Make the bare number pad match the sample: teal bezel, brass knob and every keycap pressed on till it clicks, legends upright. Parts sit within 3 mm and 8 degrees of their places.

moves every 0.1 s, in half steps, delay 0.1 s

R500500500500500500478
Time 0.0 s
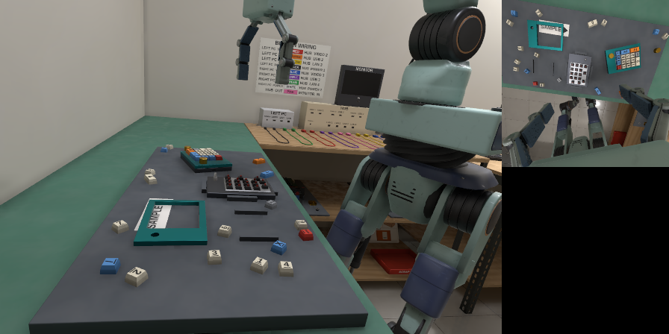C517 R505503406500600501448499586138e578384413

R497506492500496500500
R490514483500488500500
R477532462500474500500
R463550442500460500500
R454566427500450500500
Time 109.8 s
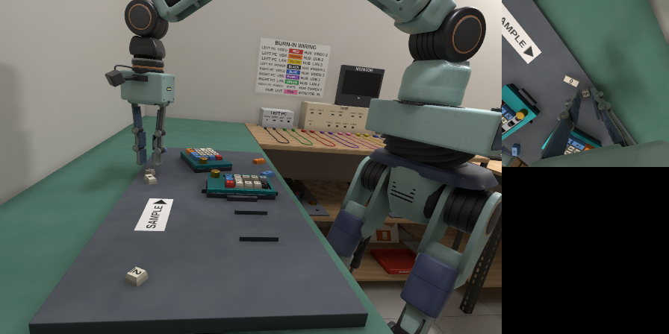C517 R447550408501600500403501522026e524436404

hold
R501512503
R502524505
R502524505500502500500
R499514502500502500474
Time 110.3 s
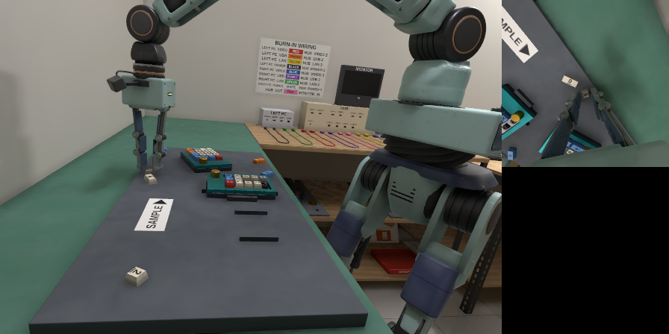C517 R447553409500600500403500522026e523437404

R500506500
hold
hold
hold
hold
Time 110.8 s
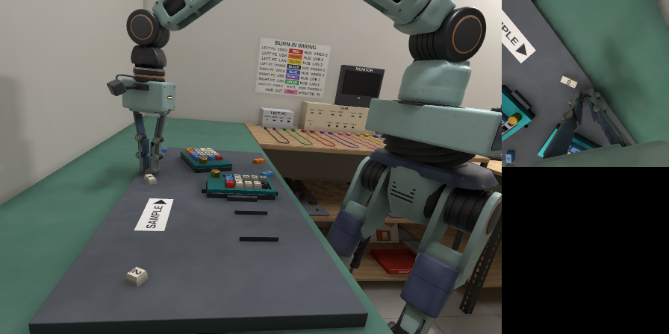C517 R447554409500600500403500523014e523438404

R500498500
R502486501
R504470500500498500500
R522454494500496500500
R544450488500492500500
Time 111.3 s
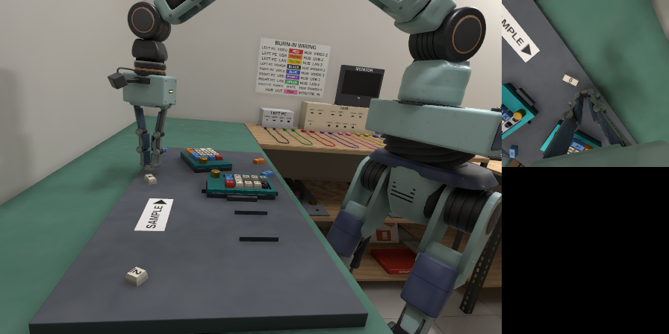C517 R448550409500600500402500522013e524435404

R573464480500486500500
R597484475501482498500
R609496471501480498500
R610498470501478498500e553436483
R611500472501480498500e552444485
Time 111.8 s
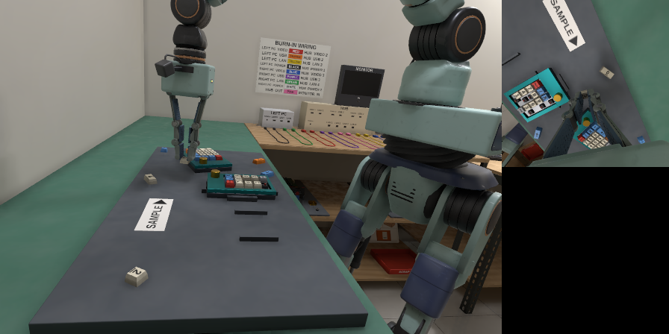C517 R471543402499600500400499507013e536415401

R613502473499480497500e551450491
R608502473499480497500e548456494
R597504475501482498500e541466495
R573506480501486498500e529478497
R546504489501490498500
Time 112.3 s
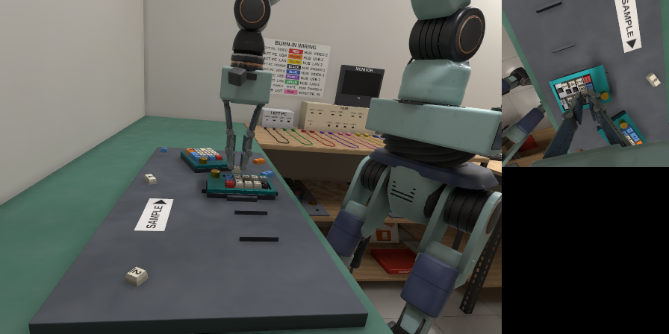C517 R499544395499600500401499489013e550402398

R519502495
R505502498
hold
hold
R500510500
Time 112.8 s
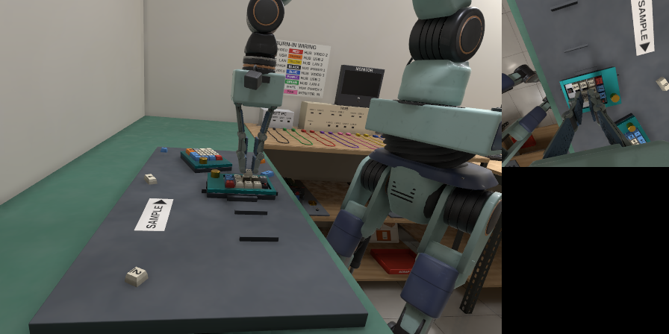C517 R503544394500600500401500486013e553400398

R500520500
R498520499
R500514500500500500510
R499506502500500500507
R499502502
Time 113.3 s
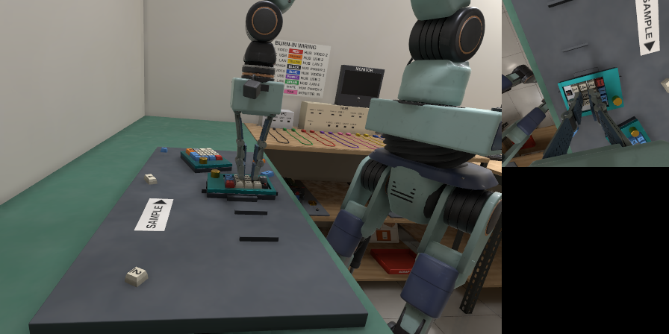C517 R503548394500600500401500486020e550402397

hold
hold
R500498500
R500494500
hold
hold
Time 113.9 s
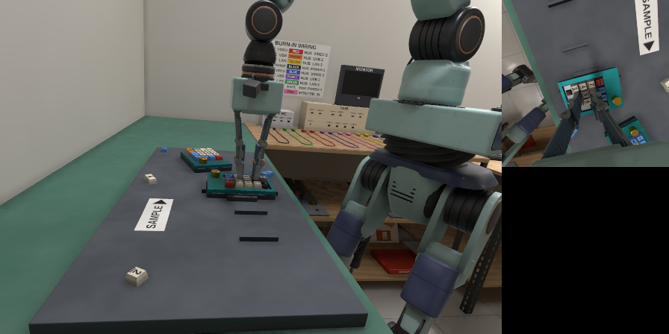C517 R503547394500600500401500486021e550402398

hold
R500500500500500500480
hold
hold
hold
hold
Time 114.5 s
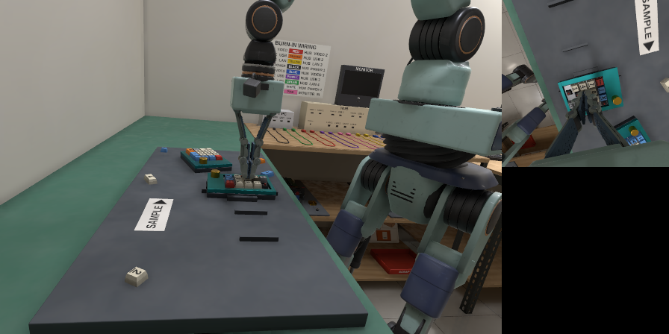C517 R503547394500600500401500486000e550402398

hold
hold
R500506500
R500510500
R500514500
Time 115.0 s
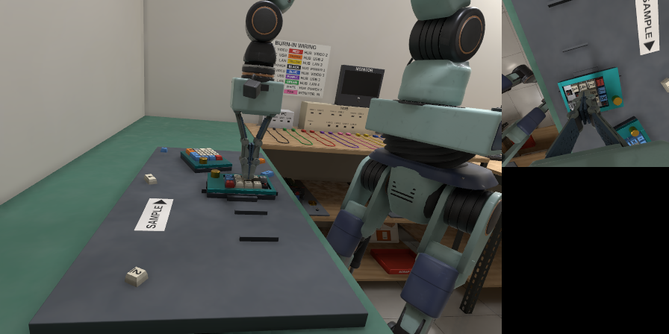C517 R503548394500600500401500486000e550402398

R500516500
R500516500
hold
hold
R500498500
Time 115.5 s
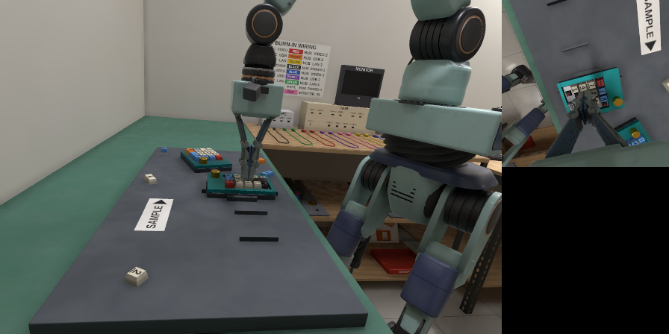C517 R503549394499600500401499486000e549403397

R497484497500500500520
R492480482500504500500
R486486460500510500500
R472496432500514500500
R463500411500518500500
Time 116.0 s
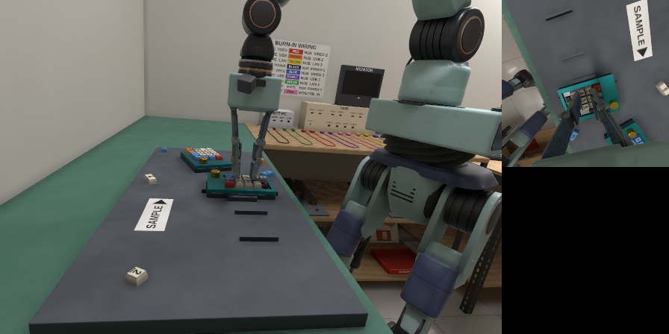C517 R501546388499600500400499491026e551402395

R459500399500520500500
R457500394500522500500
R456500391498522499500e497544434
R456500396498522499500
R456500396499522502500
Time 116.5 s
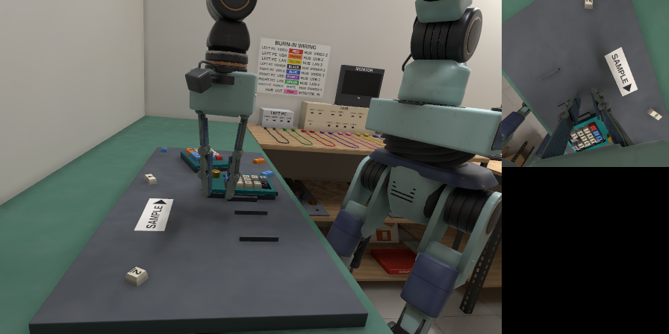C517 R490546360501600500401501510026e550412379

R456500396499522502500
R456502391499522502500
R456502397499522502500
R458508398497520501500
R462516409497518501500
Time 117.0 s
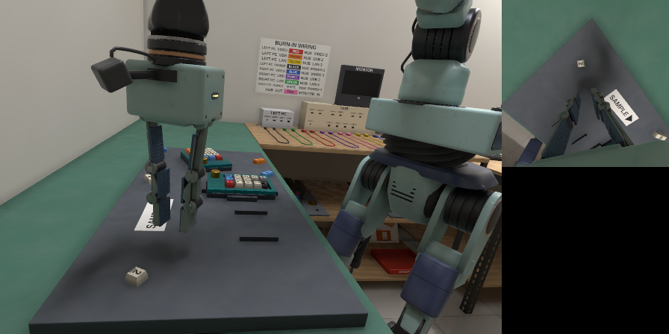C517 R478546332500600501405500531026e548429365

R471518434497514501500
R481514457497510501500
R491506481
hold
hold
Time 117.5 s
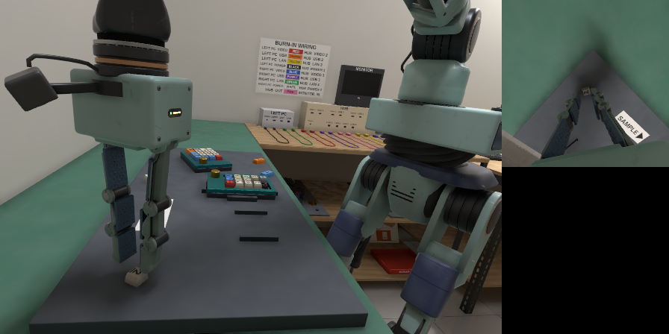C517 R473550319500600500408500540026e543445360

hold
R496514500
R496526500
R497524501
R497512501500500500474
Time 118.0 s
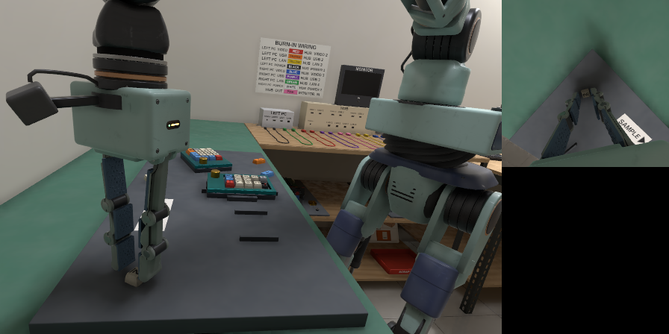C517 R473553319500600500408500540026e543447360

R499506502
R500504500
hold
hold
hold
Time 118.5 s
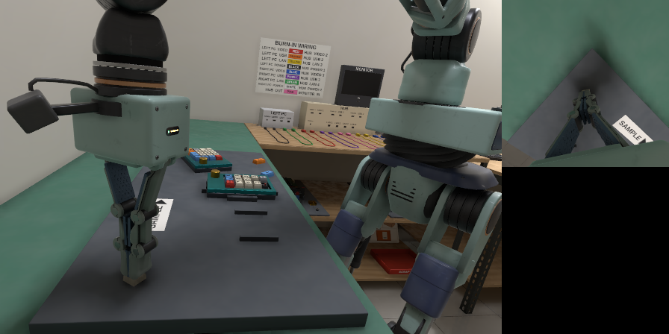C517 R472554319500600500408500540000e542448360

R498500499
R500486500
R502468505499504502500
R511454522499522502500
R520452541500542500500
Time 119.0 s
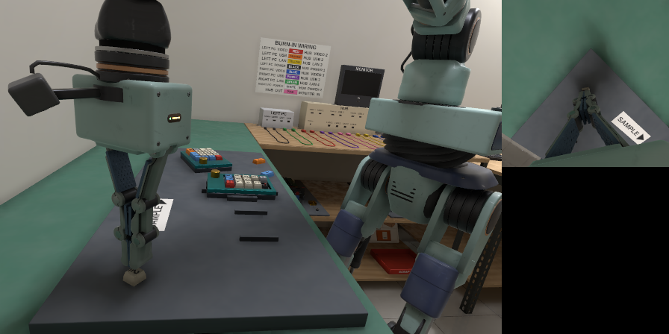C517 R473550320499600499410500543000e543445360

R516472535501532498500
R508492512501512498500
R500502500
hold
hold
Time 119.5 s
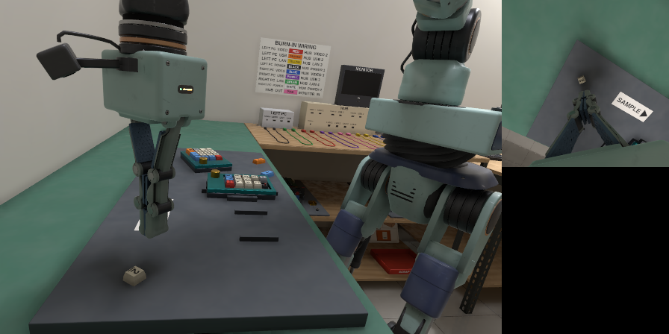C517 R475545325500600500419500559000e547435362

R499494497
R499490493500496500526
R492506482500490500500
R485526472500484500500
R485534474500484500500
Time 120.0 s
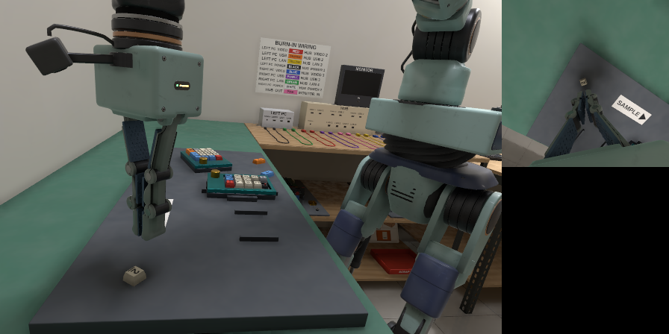C517 R474545323500600500416500555009e546437361

R491526481500488500500
R496514490
hold
hold
hold
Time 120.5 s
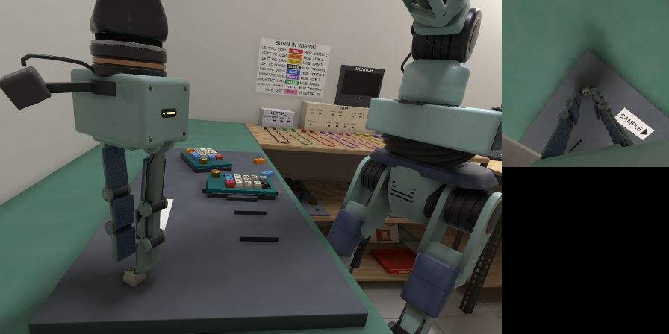C517 R472550319500600500412500548026e543446360

R497512501
R497526503
R497524501
R498514499
hold
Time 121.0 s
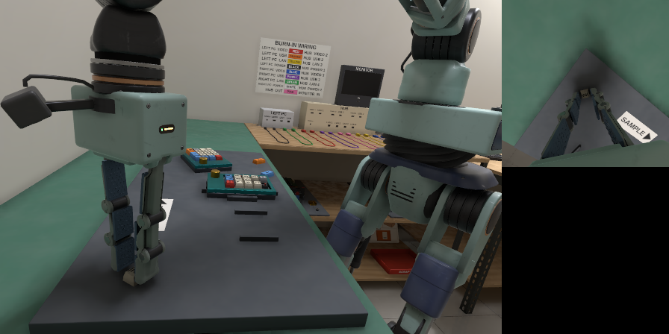C517 R472554320500600500413500548026e542448360

R500502500
R500500500500500500474
hold
hold
hold
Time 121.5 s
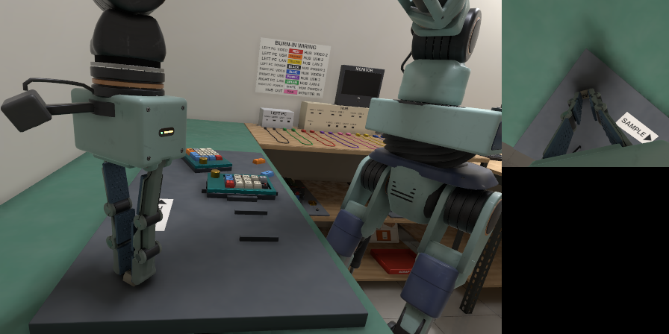C517 R472554320500600500413500549014e542449360

hold
hold
hold
hold
R500484500
R502468505500504500500
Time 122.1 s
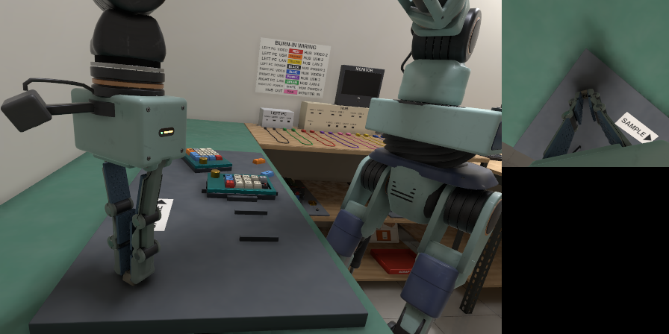C517 R472554320500600500413500549013e542449360

R511454522500520500500
R521454543500540500500
R535468568500566500500
R545488590501586498500
R551498603501596498500e543434505
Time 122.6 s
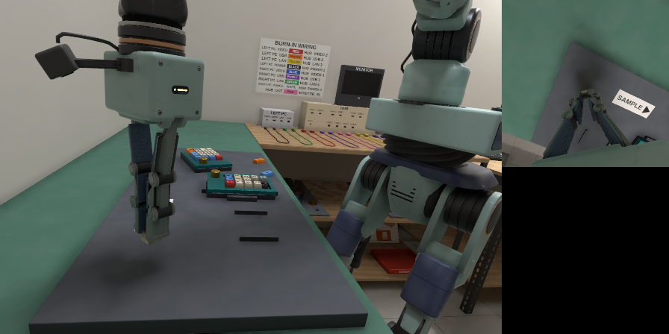C517 R476544328499600499430500572013e547433362

R551500607501598498500
R552500604502598496500
R551502603502598496500
R551502603503598497500
R551500603503598499500e524472504
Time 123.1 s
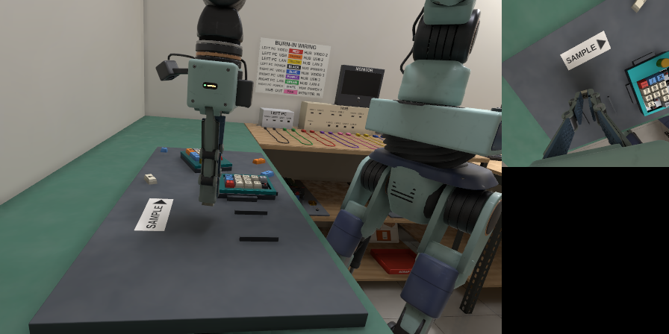C517 R489544357499600499516501599013e558417365

R551500603501600498500e522476505
R551502603501598498500
R549502600502596496500
R543500589501586498500
R532500569501566498500
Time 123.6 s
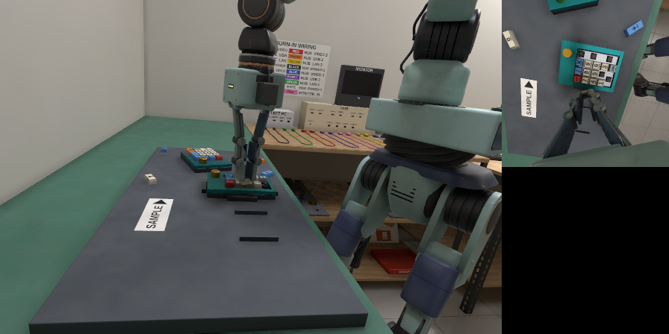C517 R503544384500600499588501548013e562410368

R519500543501540498500
R509502519503518499500
hold
hold
R500500500
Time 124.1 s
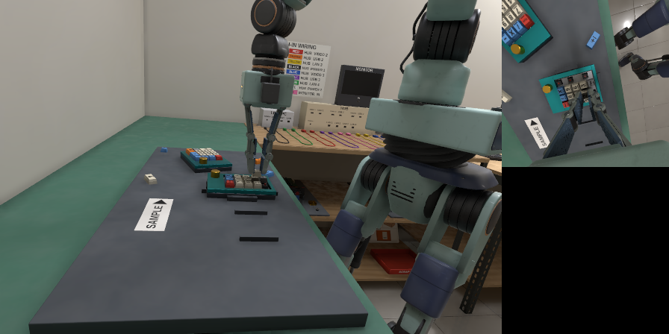C517 R508544395500600500599500514013e562408370

R500502500
R500510500
R500518500
R500518500
R500514500500500500510
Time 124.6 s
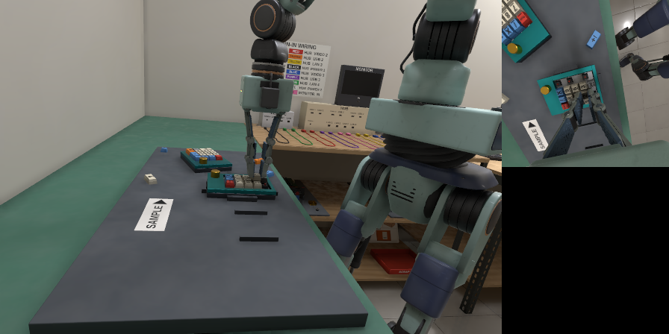C517 R508547395500600500599500514013e561410370

R500508500500500500507
hold
hold
R500500500
R500498500
R500494500
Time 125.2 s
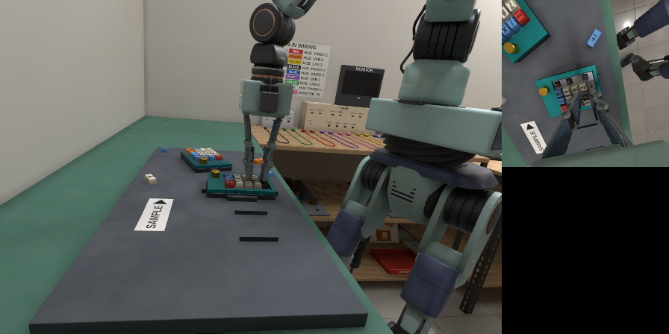C517 R508548395500600500599500514021e560411370

hold
hold
hold
R500500500500500500480
hold
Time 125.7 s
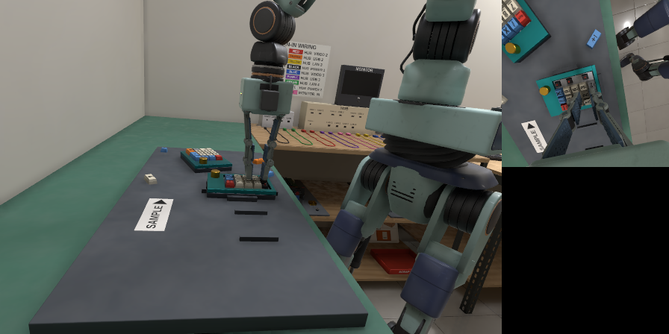C517 R508547395500600500599500514021e560410370

hold
hold
hold
hold
R500502500
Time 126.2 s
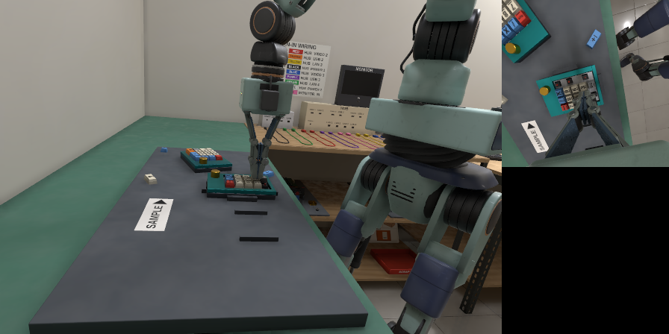C517 R508547395500600500599500514000e560410370

R500508500
R500514500e492512492
R500516500
R500516500
hold
